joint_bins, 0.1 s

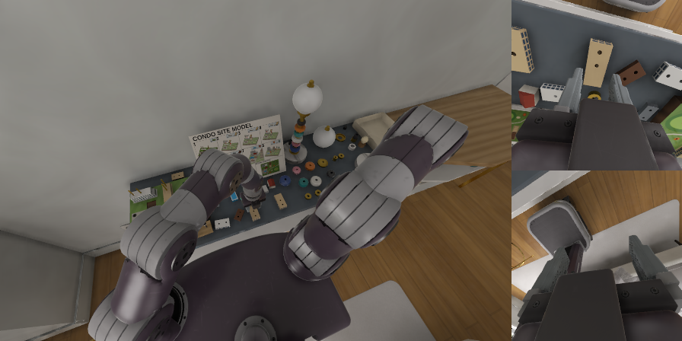R joints 69 7 55 118 -15 -1 -39, 139 -390 139, 1 -1 -100, -26 -97 0, 94. L joints -49 51 30 76 -1 22 -129, 341 -133 64, 1 0 -100, -3 100 0, 42. Torso joints 771. Base. Camera 7 -28 874, 52 -19 -83, -34 -94 0

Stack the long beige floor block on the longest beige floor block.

128 128 128 128 128 128 128 255 128 128 128 128 128 128 128 115 128 128 128 128
